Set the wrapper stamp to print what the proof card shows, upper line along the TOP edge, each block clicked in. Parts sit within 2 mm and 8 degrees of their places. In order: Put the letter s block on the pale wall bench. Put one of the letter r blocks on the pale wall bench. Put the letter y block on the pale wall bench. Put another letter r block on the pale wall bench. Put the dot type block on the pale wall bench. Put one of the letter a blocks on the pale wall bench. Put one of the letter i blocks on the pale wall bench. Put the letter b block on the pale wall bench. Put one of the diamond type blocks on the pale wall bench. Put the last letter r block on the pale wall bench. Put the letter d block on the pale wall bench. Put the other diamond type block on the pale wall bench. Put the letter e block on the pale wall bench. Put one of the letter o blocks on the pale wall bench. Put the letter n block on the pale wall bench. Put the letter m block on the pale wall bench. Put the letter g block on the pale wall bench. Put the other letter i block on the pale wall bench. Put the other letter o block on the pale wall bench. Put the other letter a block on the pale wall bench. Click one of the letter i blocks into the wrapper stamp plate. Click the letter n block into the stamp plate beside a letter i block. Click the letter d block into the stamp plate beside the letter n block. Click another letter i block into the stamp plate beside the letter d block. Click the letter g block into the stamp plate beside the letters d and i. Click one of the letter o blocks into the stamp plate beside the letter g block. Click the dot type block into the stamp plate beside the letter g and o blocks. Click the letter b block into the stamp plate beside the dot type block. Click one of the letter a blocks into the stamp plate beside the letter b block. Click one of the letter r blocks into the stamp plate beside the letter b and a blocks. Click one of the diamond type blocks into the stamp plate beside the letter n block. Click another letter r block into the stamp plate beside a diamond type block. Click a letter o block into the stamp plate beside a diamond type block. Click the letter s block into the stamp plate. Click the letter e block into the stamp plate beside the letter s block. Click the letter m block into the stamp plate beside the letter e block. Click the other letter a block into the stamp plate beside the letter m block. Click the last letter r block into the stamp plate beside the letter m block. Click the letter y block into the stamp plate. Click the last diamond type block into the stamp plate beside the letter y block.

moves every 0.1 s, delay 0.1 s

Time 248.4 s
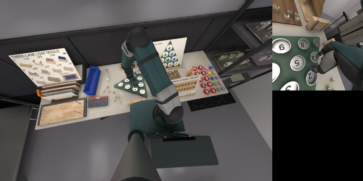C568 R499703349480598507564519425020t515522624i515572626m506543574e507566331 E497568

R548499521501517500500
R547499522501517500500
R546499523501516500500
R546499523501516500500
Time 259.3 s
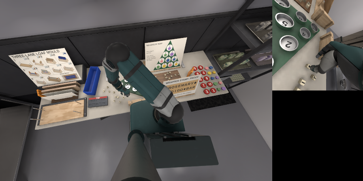C568 R480703325478597488591516461021t515522624i515572625m507544574e490566317 E497568

R544493525502519500500
R543495523502519500500
R541497522502518500500
R540498523502519500500
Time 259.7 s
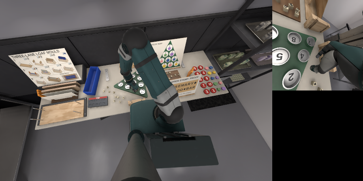C568 R500701337475597497576518437021t515522624i515572625m507544574e506562327 E497568

R540498523502519499500
R541498523501519499500
R541499524502519499500
R542499525502519499500
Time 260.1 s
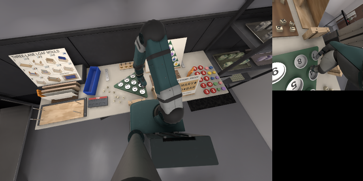C568 R517700347476597505558519420021t515522624i515572625m507544574e523561334 E497568

R542499526502518499500
R543499526502518499500
R543499527502517499500
R543499527502516499500
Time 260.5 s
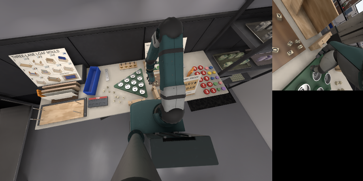C568 R539700360480597515531521407021t515522624i515572625m507544574e540563338 E497568

R543499527502516499500
R544500528502515498500
R544500528502514499500
R544501528502513499500
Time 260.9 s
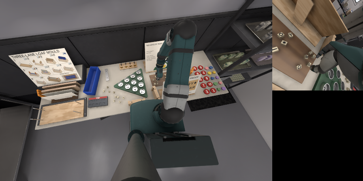C568 R557699371484597521512522403021t515522624i515572625m507544574e554568341 E497568

R543502528502512498500
R541504526502511498500
R538506524501509499500
R532509520501507499500
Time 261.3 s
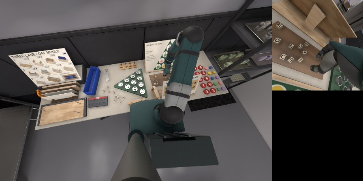C568 R577701383490596525495524403021t515522624i515572625m507544574e565577343 E497568

R523511515501506499500
R515511511501504499500
R508511507501502499500
R504510504
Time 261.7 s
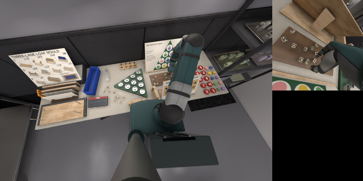C568 R586705389493596526488525404021t515522624i515572625m507544574e570585345 E497568

R502509501
R501506501
hold
hold
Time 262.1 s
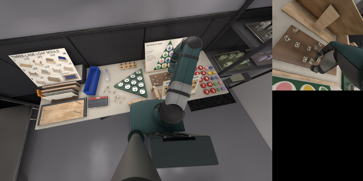C568 R587708390493596526488526404021t515522624i515572625m507544574e570587345 E497568

hold
hold
hold
R500507500500501500500t500502500i500498500
R500514500t501507499i501494499m500500498
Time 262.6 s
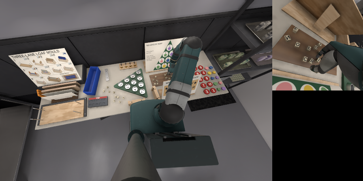C568 R587711390493596526487525404019t515523624i515571625m507544574e570588346 E497568

R500514500t500502500i500499500m499500500
R500511500t500505499i500496499m500500499
R500509499t499500500i499500500m500500501
R500507500t500504499i500496499m500500499
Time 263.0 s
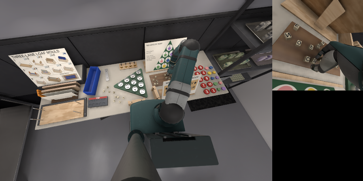C568 R587715390493596526487525404013t515527624i515568625m506544573e571592347 E497568

Rt500499501i500500501m500500501
R499501500t500502500i500499500
Rt501505499i501495499m500500498
R500500500t500499500i500500501m500500501
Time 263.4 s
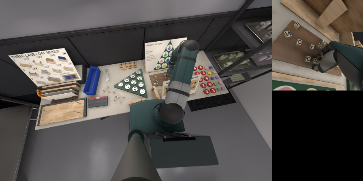C568 R587716390494596526488526404009t516530624i516565624m506544573e571593347 E497568

Ri500501501m500500501
Ri499503501
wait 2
Rt500505500i500494500
hold
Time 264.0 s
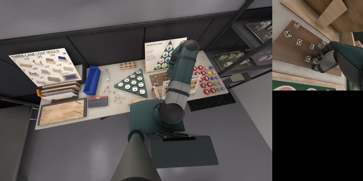C568 R587716390494596526488526404014t515527624i515567626m507544574e571593347 E497568

Rt500505500i500494500
Rt500504500i501494500
Rt500502500i501496499
Rt500506498i501492497m500500498
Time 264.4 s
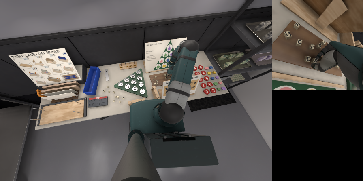C568 R587716390494596526488525404007t515530625i516561626m506544574e571593347 E497568

R500500500t501510497i502489496m500500497
Ri501490497
R500494500t501511497m500500497
R500483500i501490497m500500497
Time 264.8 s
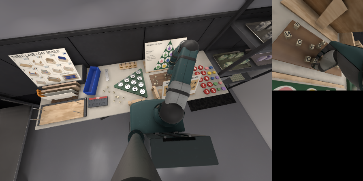C568 R587715390494596526488526404006t515531624i515560625m507544571e571592346 E497568

R494475498501497500500m500500497
R485471494503492501500
R474474489504486503500m500500497
R463483484505480504500
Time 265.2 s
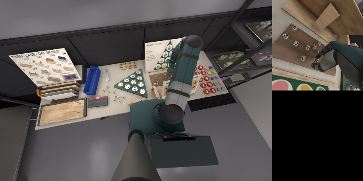C568 R581704388488595529498529404005t515532624i515561626m507544568e566579343 E497568

R457491480506476504500
R454495477506475504500m500500497
R454497475506474504500
R455498475506473504500
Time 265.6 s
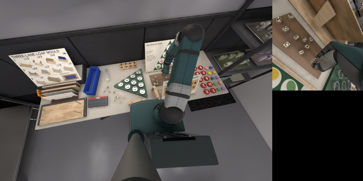C568 R563701379473591531527538411005t515532624i515561626m507544565e555566339 E497568

R457498475505473504500m500501498
R457499475505474504500
R458499475505474503500
R459499475504474503500
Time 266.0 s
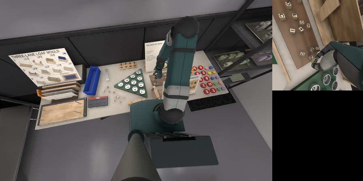C568 R542700368457587524557547432006t515532624i515561626m507545563e543559336 E497568

R460499476504473503500
R461499477504473503500
R462499478504473503500
R463500478503473503500
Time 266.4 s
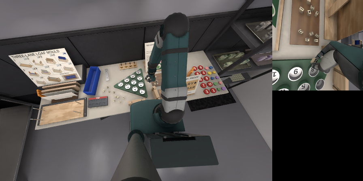C568 R521700355445583508577554467006t515532624i515561626m507545563e531556332 E497568

R464500478503473503500
R464500479503474503500
R465500480503474503500
R465501480503473503500
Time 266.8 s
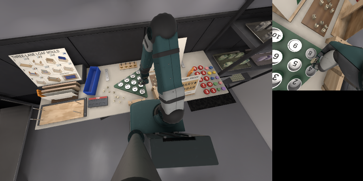C568 R506700346443581491582558498006t515532624i515561626m507545563e519555327 E497568

R465501480503473502500
R464501481503473502500
R464502481503473502500
R464504481503473502500
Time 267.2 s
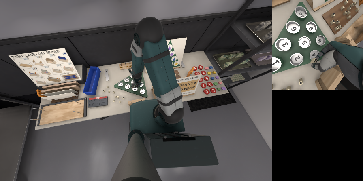C568 R490700336448580471573560534006t515532624i515561626m507545563e507555321 E497568

R464505481503473502500
R464506482503474502500
R465508483502475502500
R468510485502477502500
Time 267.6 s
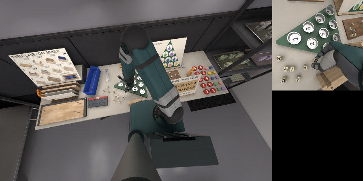C568 R473703326462580453548560564006t515532624i515561626m507545563e496558315 E497568

R473513487502481502500
R479517490502485501500
R487519494501490501500
R494519497
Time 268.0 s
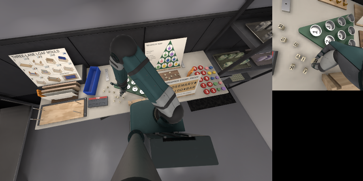C568 R464711321473581447530559575006t515532624i515561626m507545563e488565314 E497568

R498517499500499500500
R500514500
R501510500
R501508500
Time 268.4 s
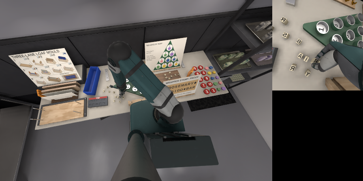C568 R464717320474580447530559575006t515532624i515561626m507545563e485571315 E497568

R500505501
hold
hold
hold
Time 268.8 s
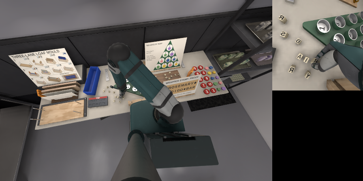C568 R464718321473581447530559575006t515532624i515560625m507545563e484572316 E497568

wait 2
Rt501505499i501495499
Rt500499500i500499500
Rt500498500i500502500
Rt500496500i500505500
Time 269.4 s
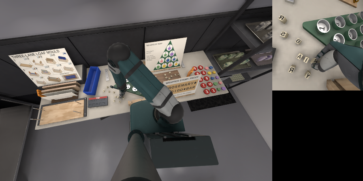C568 R464718321473581447530559575008t515529624i516561626m507545563e484572316 E497568

Rt500492500i499512500m500500502
Rt500491500i499513500m500501504
Rt500495500i499514500m500499507
Rt500499500i499514501m500499504
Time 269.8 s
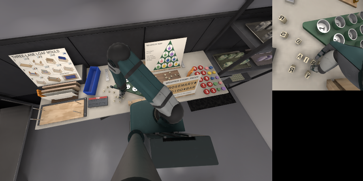C568 R464718321473581447530559575019t515521624i516565624m507545567e485572316 E497568

Ri499514501m500498505
Ri499514501m499499504
R500496500i498515502m499500505
R500485500i498515502m500500502
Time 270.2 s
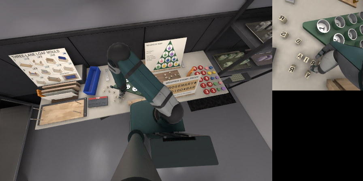C568 R464717321473581447530559575020t515522624i516571624m506543573e485571316 E497568

R506474503501501501500i498512502m500500502
R517467508501503501500i500499500
R530469515502505502500i501492500
R541479521503507502500i501490500
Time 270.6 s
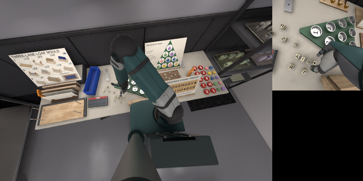C568 R471705325469581450532558575024t515522624i515578626m506543574e494559315 E497568

R546488525504507502500
R548493526505506502500
R550496527505505501500
R550498528506504501500
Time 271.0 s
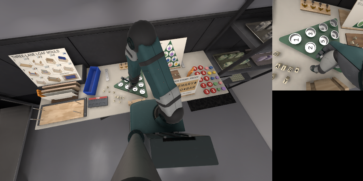C568 R493700338462583460538553576020t515522624i515572626m506543575e510555323 E497568

R550500529506504500500
R550501529506503499500
R550501529506502498500
R550500530506501497500
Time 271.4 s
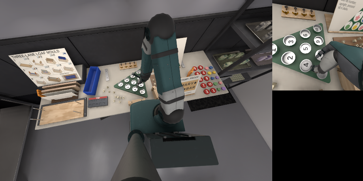C568 R511701349461587468541547578020t515522624i515572626m506543575e526555329 E497568

R550500531506500497500
R550501531507499496500
R549501531507498495500
R549501531506497495500
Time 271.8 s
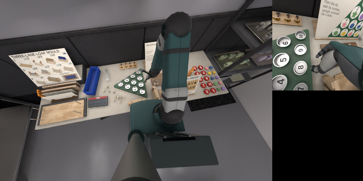C568 R533701364467592477542536583020t515522624i515572626m506543575e540556333 E497568

R547502530505497495500
R543504528505498495500
R536506523504498496500
R528508517503499497500
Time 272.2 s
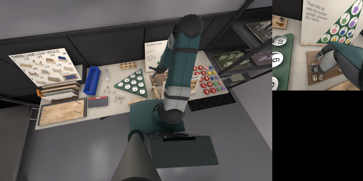C568 R548703375474595481542529586020t515522624i515572626m506543575e551560336 E497568

R519510512502500498500
R512511508502500498500
R507510504
R504509501
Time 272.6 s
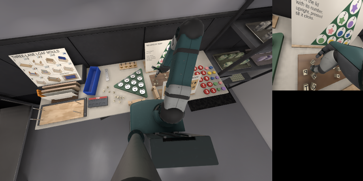C568 R554707379476596483542526587020t515522624i515572626m506543575e554565338 E497568

R502506500
hold
hold
hold
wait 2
